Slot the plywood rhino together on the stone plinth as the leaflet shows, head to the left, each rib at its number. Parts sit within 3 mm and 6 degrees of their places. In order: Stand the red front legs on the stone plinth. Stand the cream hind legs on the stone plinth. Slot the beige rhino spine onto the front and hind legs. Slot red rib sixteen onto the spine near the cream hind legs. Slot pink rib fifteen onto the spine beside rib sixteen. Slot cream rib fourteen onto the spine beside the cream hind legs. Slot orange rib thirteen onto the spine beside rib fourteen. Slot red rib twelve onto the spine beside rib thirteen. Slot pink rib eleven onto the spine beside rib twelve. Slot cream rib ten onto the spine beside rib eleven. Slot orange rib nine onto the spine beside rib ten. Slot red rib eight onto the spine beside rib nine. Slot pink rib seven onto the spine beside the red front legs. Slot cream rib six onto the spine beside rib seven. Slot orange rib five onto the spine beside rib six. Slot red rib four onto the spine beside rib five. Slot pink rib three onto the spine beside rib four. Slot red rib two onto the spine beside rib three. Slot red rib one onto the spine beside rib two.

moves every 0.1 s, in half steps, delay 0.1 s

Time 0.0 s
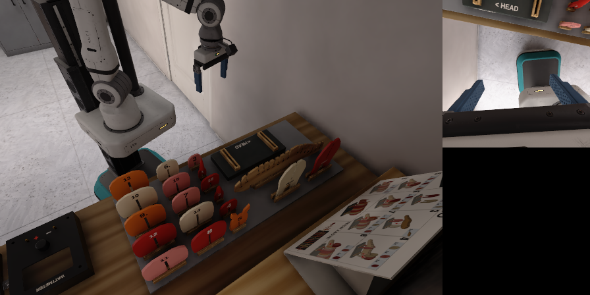C548 R494623432499600500433500426110e406538444

hold
R500496500
R500490500e500490500
R500478500e500478500
R500468500e500466500
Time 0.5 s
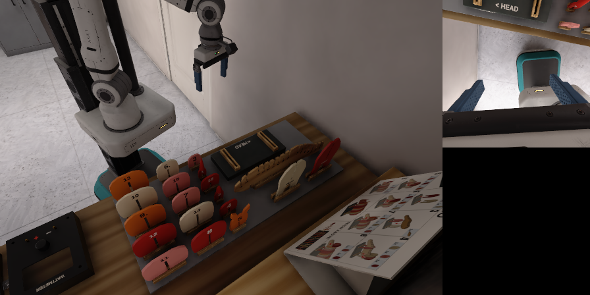C548 R494621432499600500433500426110e406537444

R500460500e500460500
R500452500e498456500
R500446500e498456500
R500450500e498456500
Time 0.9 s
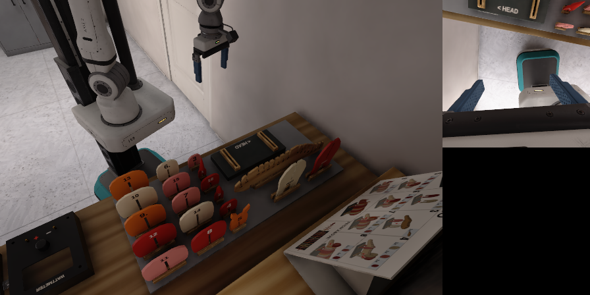C548 R494612432499600500433500426110e406529444

R500454500e500458500
R500460500e500458500
R500460500e500458500
R500458500e500458500
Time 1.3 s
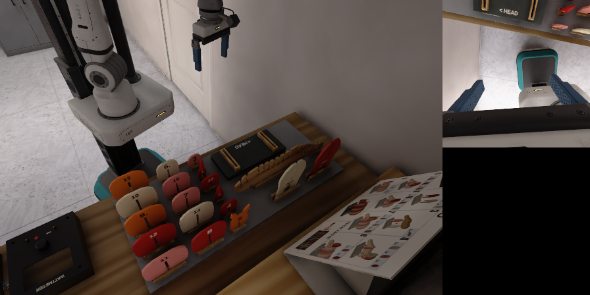C548 R494602432499600500433500426110e405520444

R500458500e500458500
R500458500e500458500
R500460500e500458500
R500458500e500458500
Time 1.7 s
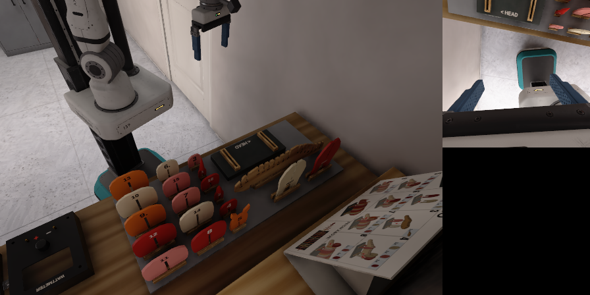C548 R494593432499600500433500426110e405511444

R500460500e500458500
R500460500e500458500
R500460500e500458500
R500456500e500458500
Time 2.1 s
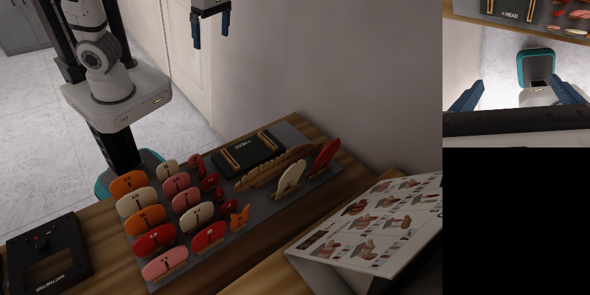C548 R494585432499600500433500426110e405502444

R500456500e500458500
R500458500e500458500
R500460500e500458500
R500460500e500458500
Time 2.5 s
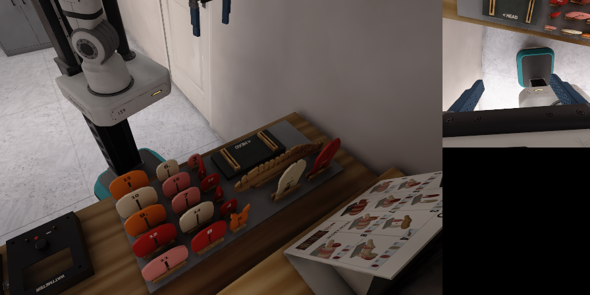C548 R494577432499600500433500426110e405493444

R500462500e500458500
R500470500e502458500
R500482500e502470500
hold
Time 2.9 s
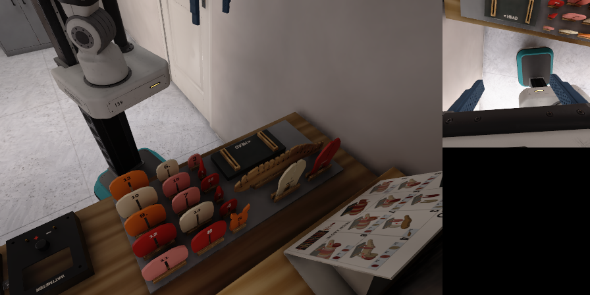C548 R494569432499600500433500426110e406484444

hold
hold
R500496500
hold
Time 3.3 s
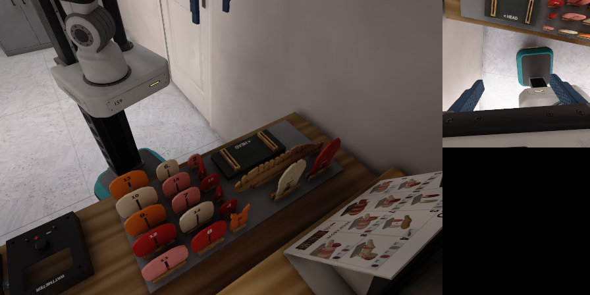C548 R494568432499600500433500426110e406483444

B501500499
B506500490
B515500473
B524499451
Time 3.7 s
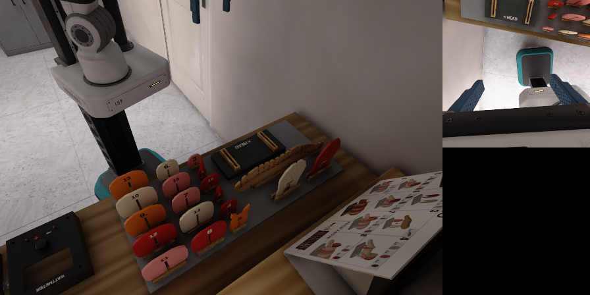C548 R494568430499600500432500427110e407483443

R501502494 B530499434
R499500496 B533499421
B532498417
B526498423
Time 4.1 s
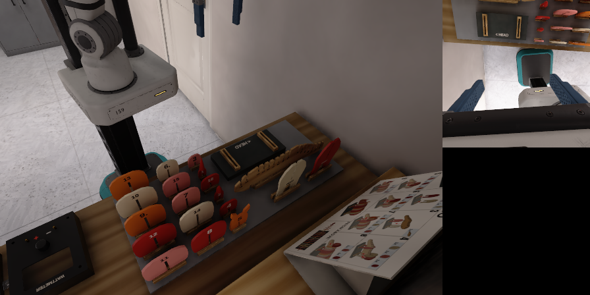C548 R499568407499600500424500436110e413483433

B516498439
R499498508 B507496465
hold
hold
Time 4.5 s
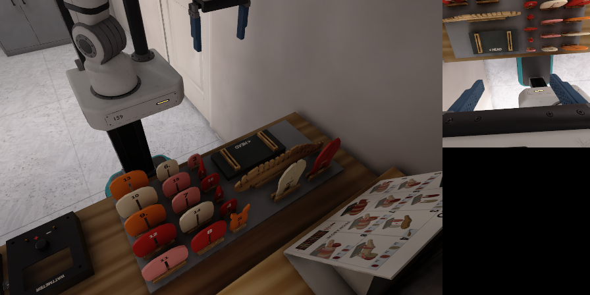C548 R499568391499600501416500445110e418483426

R501500504
R502500502
hold
hold
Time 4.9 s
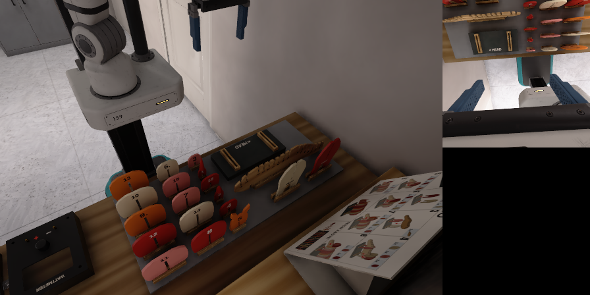C548 R499568391499600501416500446110e418483426

hold
R506496499500502500460 B500500500
R514494498500506500460
R530504496500514500460
R548518496500522500460
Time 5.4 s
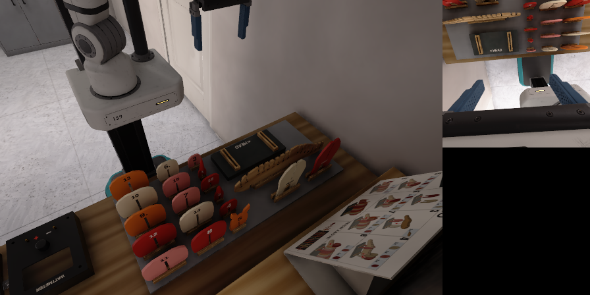C548 R501567391499600501415500447105e419483425

R565534492500528500460
R575544490500534500460
R579550490500538500460
R580550492500538498460
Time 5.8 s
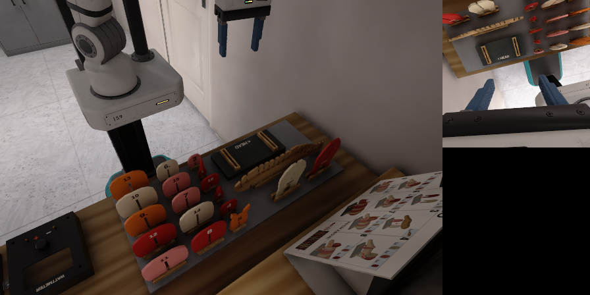C548 R513574389499600501406499465069e432485420

R579552490500538498464
R579554490500538498500
R580554492500538498500
R578554492500536498500
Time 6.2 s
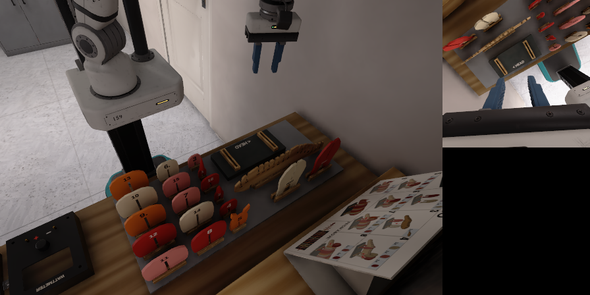C548 R530585387499600501400499493033e449490415

R575554490500536498500
R577556490500538498500
R578556492500538498500
R578554492500538500500
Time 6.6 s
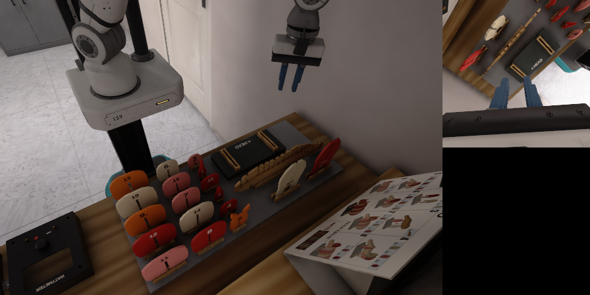C548 R547597386500600500402499521024e466500411

R577554490500538500500
R577556490500538498500
R575556490500538498500
R575556490500538498500
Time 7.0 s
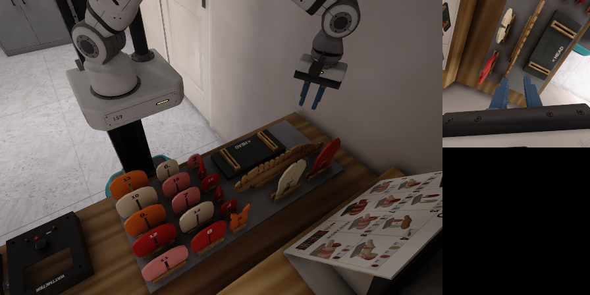C548 R561607384499600500410499544024e482513407

R575558490500538498500
R576558492500536498500
R572556493500536498500
R564552494500534500500
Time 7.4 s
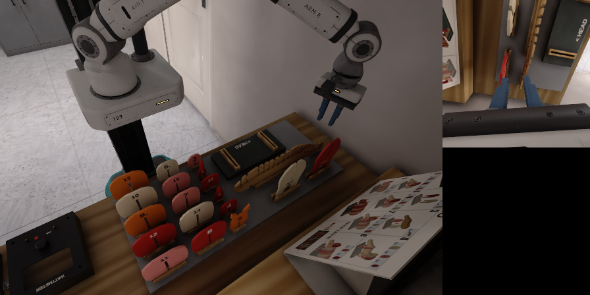C548 R580621382500600500428499570024e495531405

R552546493500528500500
R538540495500520498500
R520530497498512498500
R506520499
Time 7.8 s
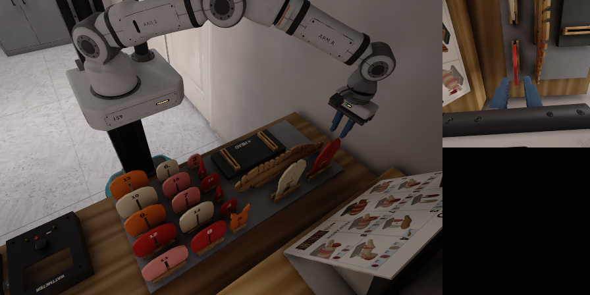C548 R590630381499600500443499582024e504549403

R502510500
hold
hold
hold
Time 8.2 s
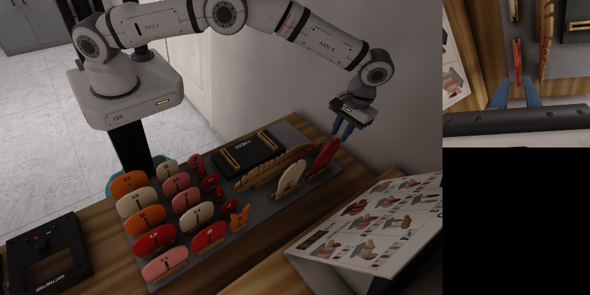C548 R592634380500600500446500584024e505552403

hold
R496506502502500500500
R495512505
R494516503
R498520502
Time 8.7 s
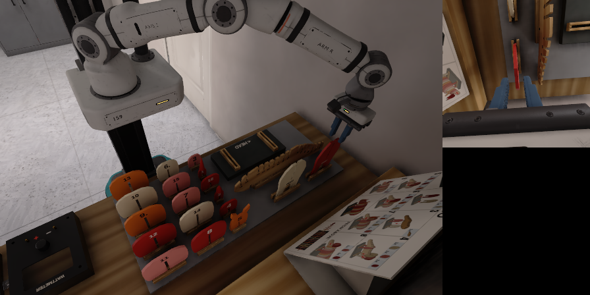C548 R591636381500600500446500584024e505551403

R500528500
R500534500
R500534500
R498530500
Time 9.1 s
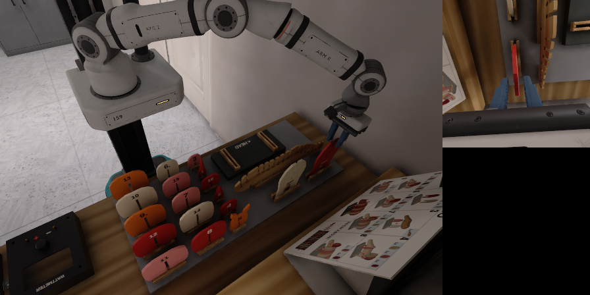C548 R591642381500600500446499584024e506554403

R500522500
R500512500
R500504500
hold
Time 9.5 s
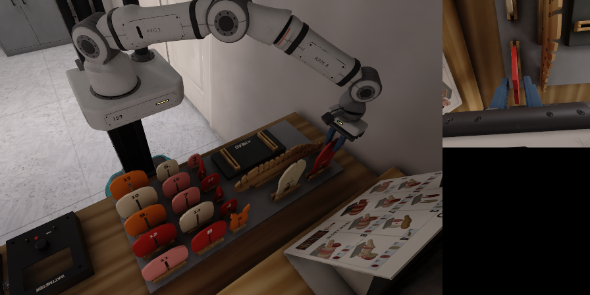C548 R591646381500600500446500584024e506556403

hold
R500500500500500500476
hold
hold
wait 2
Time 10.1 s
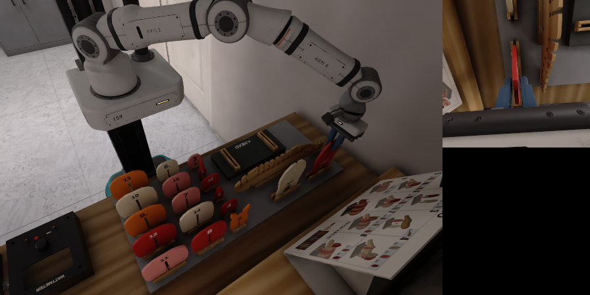C548 R591646381500600500446500584009e506557403

hold
R498496500
R498490500
R500478500
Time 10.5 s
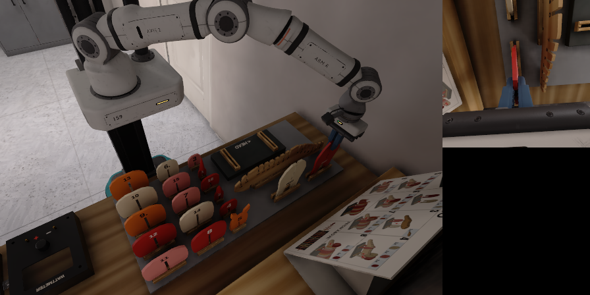C548 R591646381500600500446499584006e506556403

R500464500
R500450500
R500440502500496500500
R498436502500486500500
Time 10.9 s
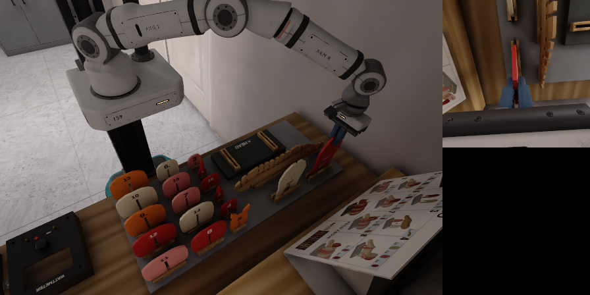C548 R591639381500600500446500584006e505552403

R495436505500474500500
R487440508500468500500
R480442515500466500500
R473448522500464502500
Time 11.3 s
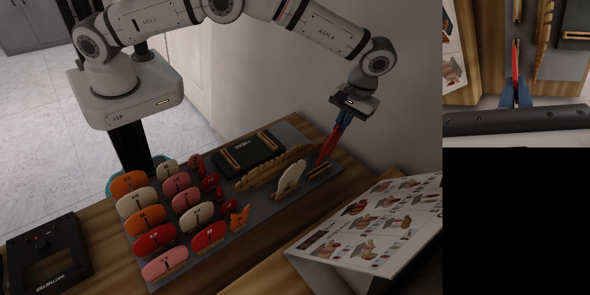C548 R590626382500600500433500574006e502545404

R465454527500464502500
R459462529500464500500
R456470534500464500500
R452476536500464500500
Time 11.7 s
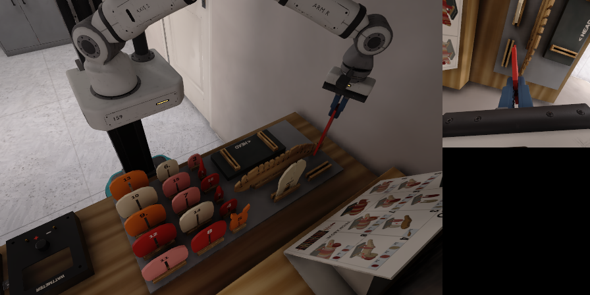C548 R583616387500600500416500554006e496531407

R452482536500464502500
R450486537502464502500
R450490537502464500500
R450494537500464500500
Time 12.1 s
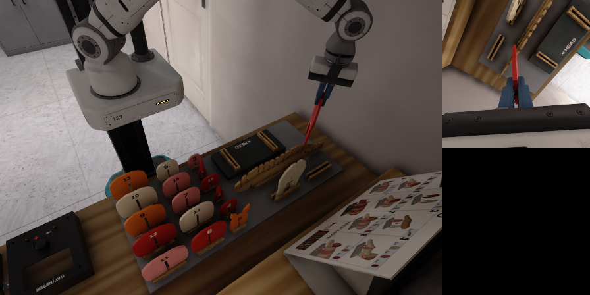C548 R573613395500600501405499530006e488519412

R448498537500464502500
R450506537500464502500
R450510537500464500500
R452518536500464500500
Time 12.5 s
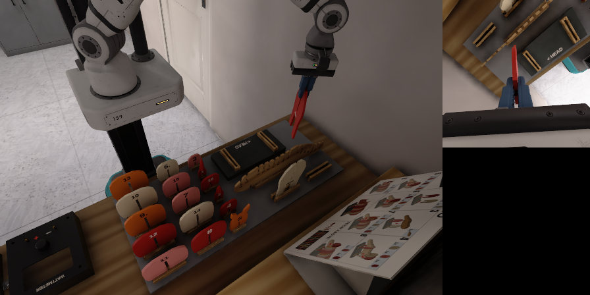C548 R562612402499600501400499504006e481510416

R456526534500464500500
R461536529500464502500
R467544524500464502500
R474550517500464500500
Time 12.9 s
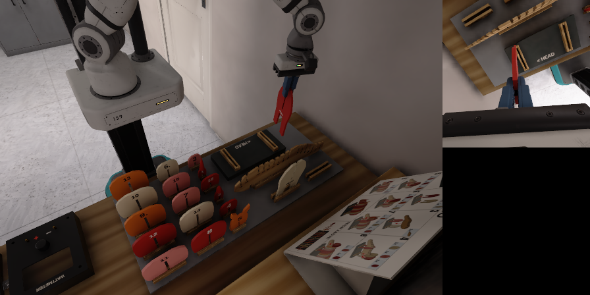C548 R552618409499600501403499477006e477506419

R483552512500468500500
R491546507500472500500
R495538505500476500500
R498528502500484500500
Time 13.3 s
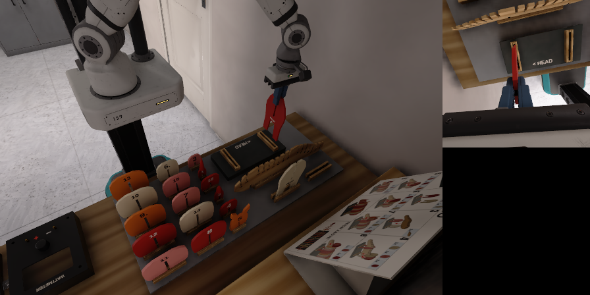C548 R548628412499600501411499454006e479508420

R498520500500490500500
R500512500
hold
hold
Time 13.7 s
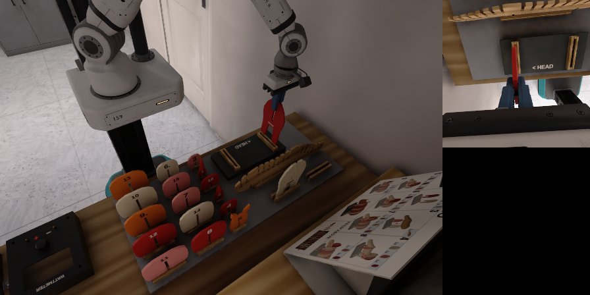C548 R548633412499600501416499447006e482510420

hold
R500502500
R498506500
R498518500
R498528500
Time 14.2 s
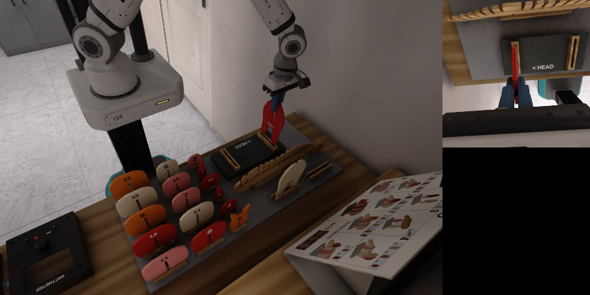C548 R548634413499600501415499447006e482511420

R500530500
R500524500
R500514500
hold
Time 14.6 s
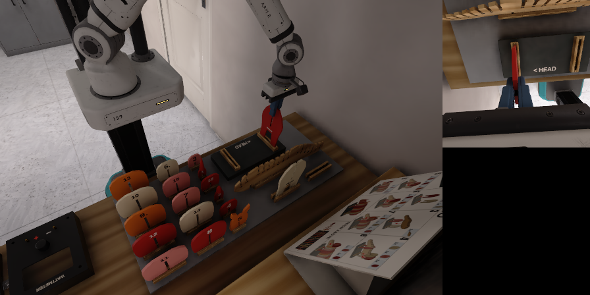C548 R548640413499600501415499447006e485514419

hold
R500500500500500500510
R500500500500500500506
hold
hold
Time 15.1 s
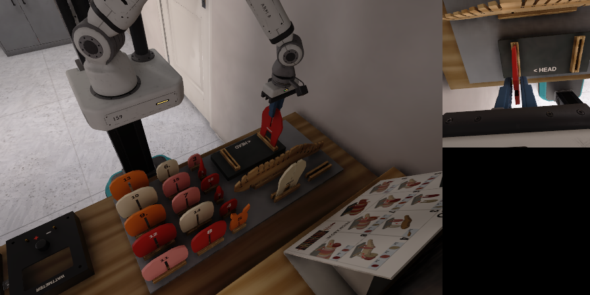C548 R548640413499600501415499447016e485514419

R500494500
R500486500
R500468500
R500450500
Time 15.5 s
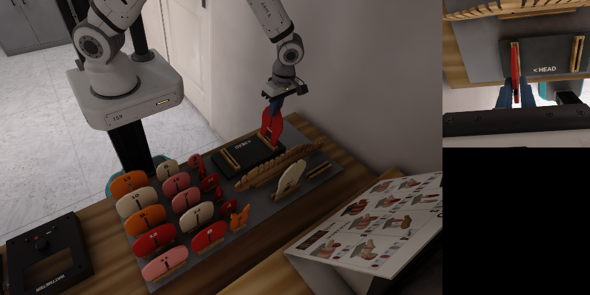C548 R548639413499600501415499447012e484513419

R500442498500508500500
R501446494500524500500
R504454483500534500500
R505462473500536500500
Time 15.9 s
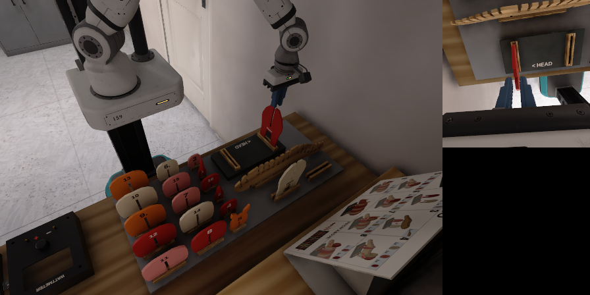C548 R548628412499600501412500453012e479508420

R507470461500536500500
R508482455500538500500
R510492450500538502500
R510500448500538500500
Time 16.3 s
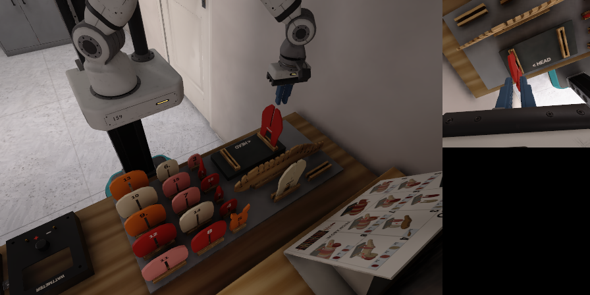C548 R549622405499600501402500479012e477507416

R508504451500536500500
R508506451500536500500
R508508451500538500500
R508512451498538500500
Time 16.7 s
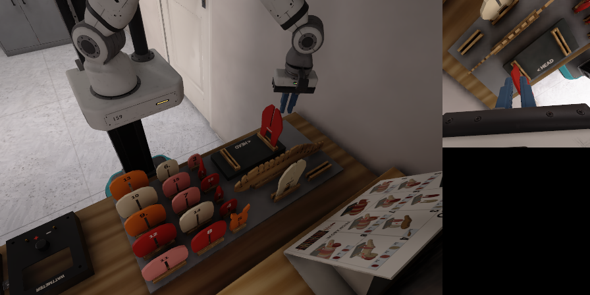C548 R551622394499600501400499506012e479509411

R508512451498536500500
R508514453500536500500
R508514451500536500500
R508516451500536500500
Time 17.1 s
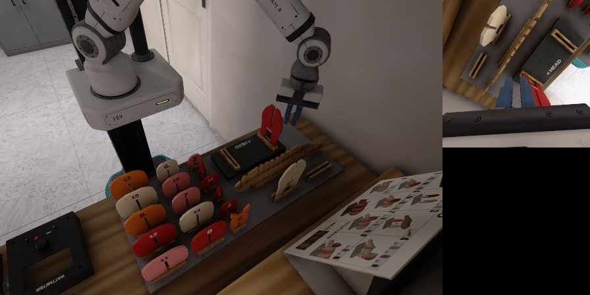C548 R553624385499600501405499530012e481513406

R508516453498538500500
R508516453498538500500
R508516453500536498500
R508516453500536498500
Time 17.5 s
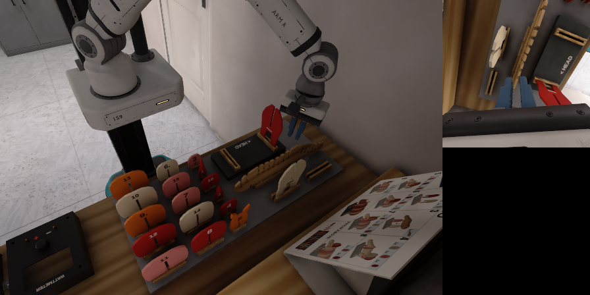C548 R555628373499600501418498558012e484518400

R506518455500536500500
R507518457500534500500
R506518465500530500500
R505518473498524500500
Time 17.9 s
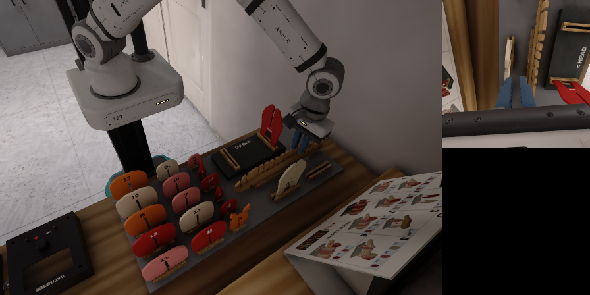C548 R557632364499600501436499577012e486523395

R504518485498516500500
R501518494
R500514498
hold
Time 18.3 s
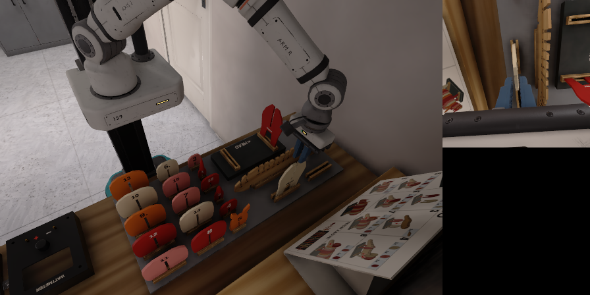C548 R557636360499600501447499585012e488526392

hold
hold
hold
R500508500500500500512
R500518500
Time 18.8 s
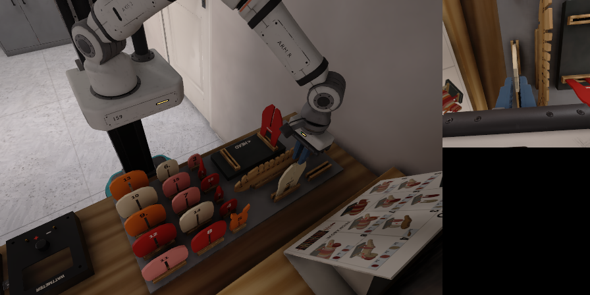C548 R557637360499600501446499584012e488527392

R500528500
R498534500
R498534502
R500530500
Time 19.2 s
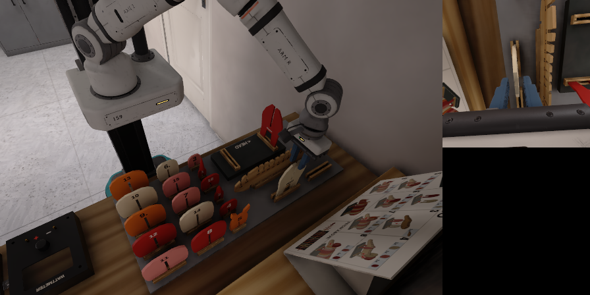C548 R557641360499600501446499584024e489529391

R500522500
R500514500
hold
hold
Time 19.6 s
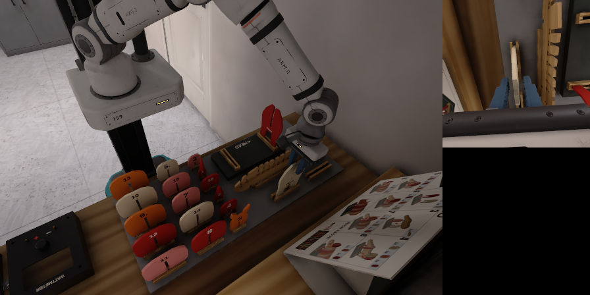C548 R557647360499600501446499584024e491532391

hold
R500500500500500500476
hold
hold
hold
